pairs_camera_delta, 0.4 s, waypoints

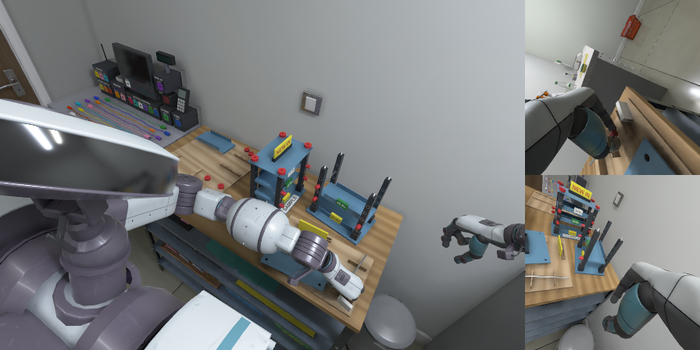R 562 221 818, -6 73 68, -20 -68 71, 16, tips 22 32 153, 23 84 155, 9 54 92. L 269 354 896, 29 36 88, -77 -46 44, 2, tips 21 -41 153, 24 -72 155, 9 -55 91. Base. Camera 890, 5 -74 -67

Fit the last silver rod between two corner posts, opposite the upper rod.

R: position x=+0 y=+0 z=+0 grip=-1 thumb thumb_x=+0 thumb_y=+0 thumb_z=+0 index index_x=+0 index_y=+1 index_z=+0 middle middle_x=+0 middle_y=+0 middle_z=+0 | L: position x=+0 y=-4 z=-4 grip=-2 thumb thumb_x=+1 thumb_y=-13 thumb_z=-4 index index_x=+2 index_y=+12 index_z=-4 middle middle_x=+0 middle_y=+1 middle_z=-6 | base forward=+0 left=+0 turn_left=+0.0
